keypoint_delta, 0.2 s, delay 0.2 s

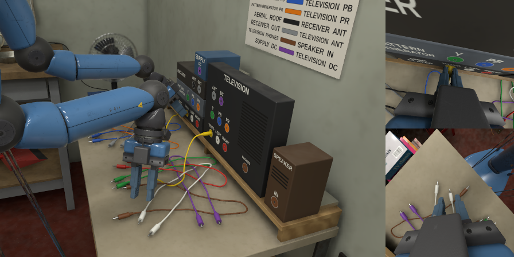R -93 457 604, -7 94 -33, -98 0 20, 27. L -19 445 1080, 59 78 23, 37 0 -93, 10. Base. Camera 1308, 2 43 90, 100 -5 0

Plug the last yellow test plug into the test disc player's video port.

R503535519496486470496486469 L501500501506499488498499510 B500500500
